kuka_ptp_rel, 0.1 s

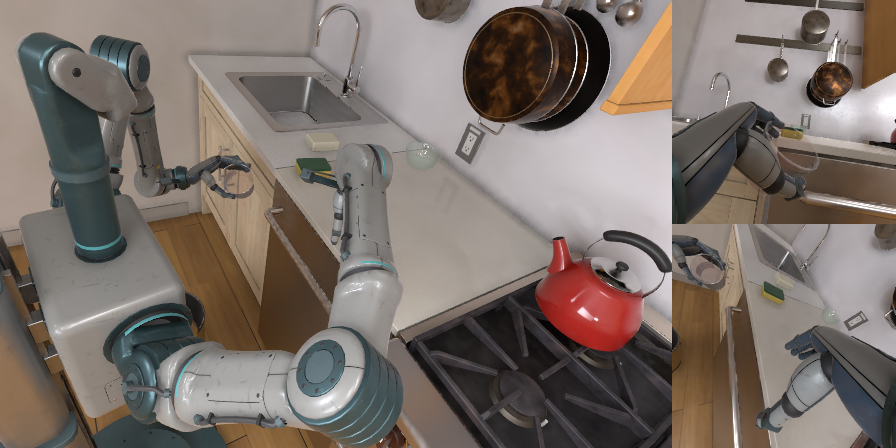R joints 154 48 56 110 -35 -68 30, 470 -76 1041, 0 1 -100, 74 67 0, 93, tips 15 -10 122, 21 103 119, 4 105 123, -13 105 119, -28 101 98. L joints 155 26 -42 137 -107 118 11, 439 299 910, 66 -69 -30, -67 -34 -66, 75, tips 13 -3 122, 21 -97 121, 4 -90 123, -12 -89 120, -27 -90 104. Torso joints 648. Camera -6 -510 1539, 58 53 -62, 77 -61 19

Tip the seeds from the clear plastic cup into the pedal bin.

R: PTP_REL {A1 -0.05, A2 -0.05, A3 0.00, A4 -0.07, A5 0.01, A6 0.01, A7 -0.03}
L: PTP_REL {A1 0.58, A2 -3.09, A3 2.76, A4 0.20, A5 3.24, A6 -0.12, A7 6.71}
L: GRIP(60.5)
